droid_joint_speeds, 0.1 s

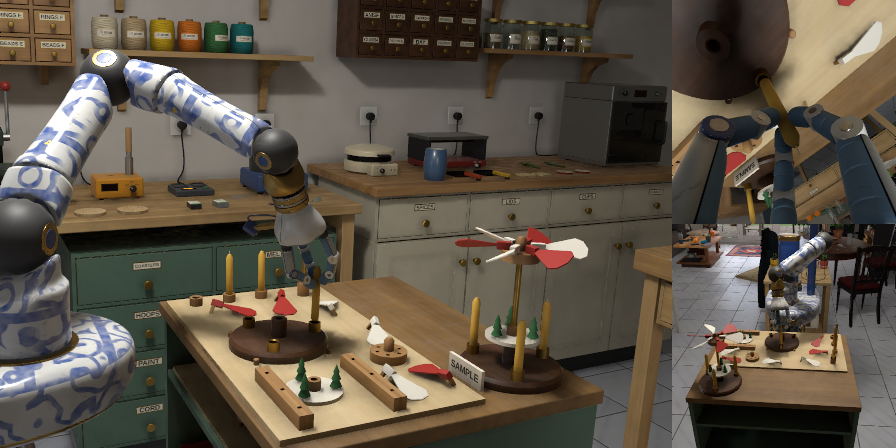R joints 123 -48 98 116 77 60 -78, 546 8 127, 37 12 -92, 87 29 39, 10, tips 0 -13 146, 11 6 146, -11 6 146. Torso joints 541. Base. Camera 0 -1167 519, 43 87 -22, 90 -44 4

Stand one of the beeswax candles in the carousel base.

[0.06, -0.04, 0.09, 0.00, 0.07, -0.03, -0.05, 1.00, 0.000, 0.000, 0.000, 0.000, 0.000, 0.000, 0.000, 0.000, 0.000, 0.000, 0.000, 0.000, 0.00]
